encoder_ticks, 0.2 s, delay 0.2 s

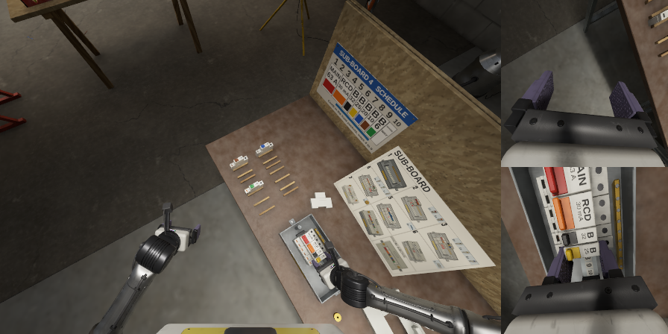R joints -11 62 -68 119 -13 -43 59, 151 -270 63, 34 20 -92, 50 -87 0, 45. L joints -29 27 -16 134 5 -74 23, 264 233 174, 42 -6 -90, -13 -99 0, 94. Torso joints 648. Base. Head 0 69. Camera 216 0 891, 36 0 -93, 0 -100 0
1928,2748,1278,3398,1905,1564,2717,45,1718,2359,1870,3578,2109,1204,2308,94,648,0,0,2048,2048,2831

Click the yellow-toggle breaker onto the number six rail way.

1931,2736,1279,3379,1905,1570,2714,30,1718,2360,1872,3579,2111,1203,2308,94,647,0,0,2048,2049,2831
